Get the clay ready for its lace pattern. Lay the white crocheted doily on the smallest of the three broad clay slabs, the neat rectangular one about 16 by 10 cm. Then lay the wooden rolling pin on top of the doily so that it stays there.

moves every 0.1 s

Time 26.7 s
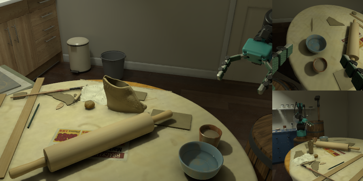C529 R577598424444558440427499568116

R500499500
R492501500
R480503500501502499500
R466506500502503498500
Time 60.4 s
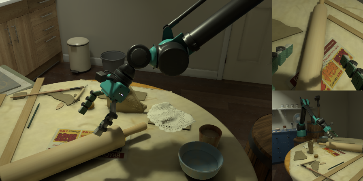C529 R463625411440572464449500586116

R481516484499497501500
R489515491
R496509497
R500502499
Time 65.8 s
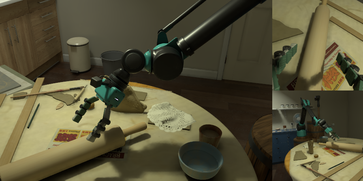C529 R458629408441571462446500584103

R487511491
R495506495
hold
R501498500500501500500
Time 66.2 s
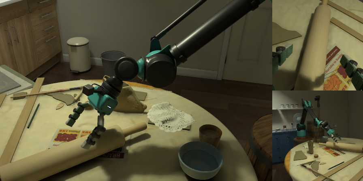C529 R454632405440571462446500584116

hold
hold
R498511498
R495524496
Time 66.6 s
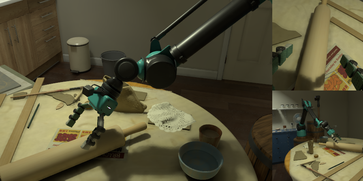C529 R454635405440571462447500585116

R493529495
R494527496
R495521497
R496515497
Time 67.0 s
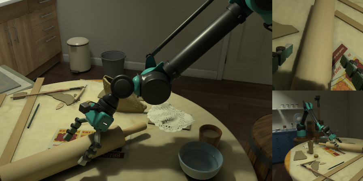C529 R450647403440571462447500585116

R499507498
R501501500
hold
hold
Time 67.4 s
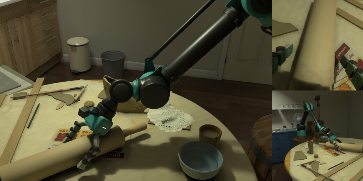C529 R450649402440571462447500585116

R500498500500500500460
R501498500500500500460
R501498500500500500460
hold
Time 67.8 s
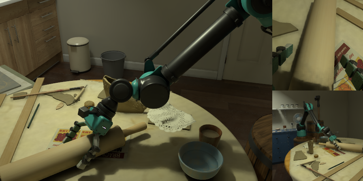C529 R450649402440571462447500585113

hold
R501498500500500500460
R501498500500500500463
hold
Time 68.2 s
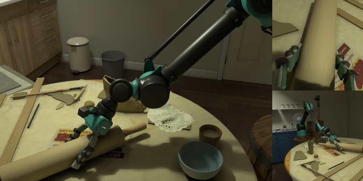C529 R450649402440571462447500585075

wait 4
R501498500
R501495500500500501500
R501492501
R502486501
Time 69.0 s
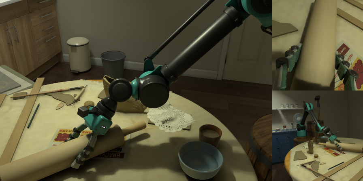C529 R450649402440571462447500585075

R504480501499500502500
R504477501
R504473502498500503500
R504474502
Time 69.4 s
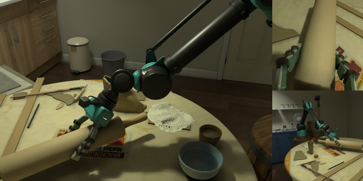C529 R451640403439569461446500584075

R504479502
R502487500
R502493500499500502500
R502495500
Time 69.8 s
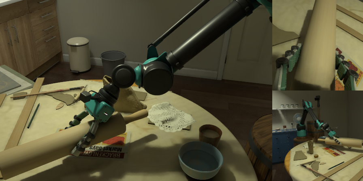C529 R451637403439569461446500584075

hold
R503494501
R508494503
R514495506499499502500
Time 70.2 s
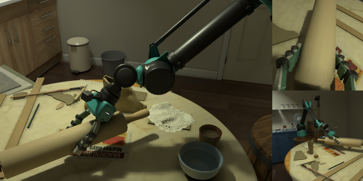C529 R453637404439569461446500584075

R521494510
R527494514500499501500
R534494517500498500500
R539495520499498500500
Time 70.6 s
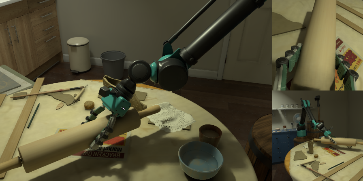C529 R466636411439568459444500583075

R543495523499498500500
R544494524500498500500
R543494525500498500500
R543495525500498500500
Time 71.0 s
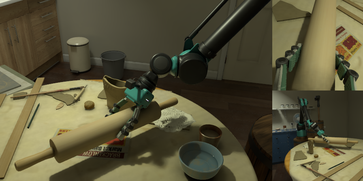C529 R484636421441568456440500580075

R543495526500498501500
R542495527500499501500
R542495528500499500500
R541495528500498500500
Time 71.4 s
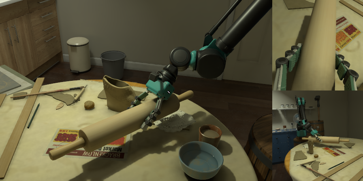C529 R503635433442568454438500578075

R539496530500498500500
R538496531500498500500
R538495533500498500500
R537495533500499500500
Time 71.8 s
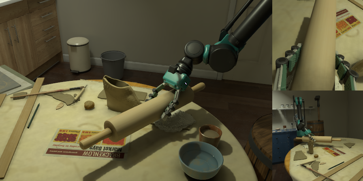C529 R518635445445568452434500575075

R534496532500499500500
R531497529500499500500
R527498526500499500500
R524499523500499500500
